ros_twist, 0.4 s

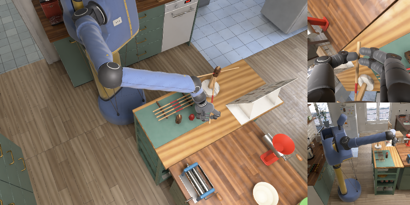R 993 -157 1120, 41 19 -89, -81 -36 -46, 2, tips 0 -14 159, 15 10 160, -15 10 160. Base. Camera 1073 -910 2419, -29 42 -86, 80 60 3

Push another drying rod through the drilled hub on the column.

twist: {linear: {x: 0.000, y: 0.069, z: 0.016}, angular: {x: 0.01, y: -0.01, z: 0.02}}
gripper: {position: 0.000}
thumb: {thumb_x: 0.000, thumb_y: 0.000, thumb_z: 0.000}
index: {index_x: 0.000, index_y: 0.000, index_z: 0.000}
middle: {middle_x: 0.000, middle_y: 0.000, middle_z: 0.000}
cmd_vel: {linear: {x: 0.000, y: 0.000}, angular: {z: 0.000}}
